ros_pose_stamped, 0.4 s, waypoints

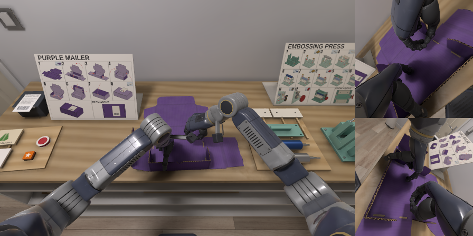R 499 -78 67, 4 -12 -99, 29 95 -10, 0, tips 17 47 117, 23 59 122, 6 59 121, -10 40 63, -21 39 57. L 433 39 36, -32 4 -95, -94 12 32, 96, tips 16 13 122, 23 -105 124, 7 -106 125, -10 -40 66, -21 -39 60. Base. Head 0 50. Camera 107 -1 657, 64 0 -76, 0 -100 0
right_pose: {position: {x: 0.4989, y: -0.0782, z: 0.0669}, orientation: {x: 0.145, y: 0.988, z: -0.055, w: 0.028}}
right_gripper: {position: 0.0000}
right_thumb: {thumb_x: 0.0174, thumb_y: 0.0470, thumb_z: 0.1174}
right_index: {index_x: 0.0226, index_y: 0.0594, index_z: 0.1222}
right_middle: {middle_x: 0.0059, middle_y: 0.0594, middle_z: 0.1209}
right_ring: {ring_x: -0.0098, ring_y: 0.0401, ring_z: 0.0633}
right_little: {little_x: -0.0209, little_y: 0.0393, little_z: 0.0570}
left_pose: {position: {x: 0.4334, y: 0.0390, z: 0.0361}, orientation: {x: 0.651, y: -0.741, z: -0.123, w: 0.107}}
left_gripper: {position: 0.0960}
left_thumb: {thumb_x: 0.0156, thumb_y: 0.0127, thumb_z: 0.1218}
left_index: {index_x: 0.0235, index_y: -0.1054, index_z: 0.1240}
left_middle: {middle_x: 0.0066, middle_y: -0.1056, middle_z: 0.1254}
left_ring: {ring_x: -0.0098, ring_y: -0.0400, ring_z: 0.0659}
left_little: {little_x: -0.0214, little_y: -0.0392, little_z: 0.0596}
base: {forward: 0.0000, left: 0.0000, turn_left: 0.000}
head: {pan: 0.000, tilt: 0.871}

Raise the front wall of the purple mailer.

right_pose: {position: {x: 0.5583, y: -0.1060, z: 0.1035}, orientation: {x: 0.071, y: 0.997, z: -0.008, w: -0.017}}
right_thumb: {thumb_x: 0.0158, thumb_y: 0.0389, thumb_z: 0.1217}
right_index: {index_x: 0.0230, index_y: 0.0606, index_z: 0.1238}
right_middle: {middle_x: 0.0060, middle_y: 0.0602, middle_z: 0.1234}
right_ring: {ring_x: -0.0099, ring_y: 0.0402, ring_z: 0.0647}
right_little: {little_x: -0.0208, little_y: 0.0393, little_z: 0.0580}
left_pose: {position: {x: 0.4338, y: 0.0403, z: 0.0278}, orientation: {x: 0.653, y: -0.738, z: -0.128, w: 0.109}}
left_gripper: {position: 0.0873}
left_thumb: {thumb_x: 0.0142, thumb_y: 0.0073, thumb_z: 0.1231}
left_index: {index_x: 0.0235, index_y: -0.1055, index_z: 0.1239}
left_middle: {middle_x: 0.0066, middle_y: -0.1065, middle_z: 0.1254}
left_ring: {ring_x: -0.0100, ring_y: -0.0403, ring_z: 0.0662}
left_little: {little_x: -0.0212, little_y: -0.0394, little_z: 0.0590}
base: {forward: 0.0002, left: -0.0008, turn_left: -0.001}
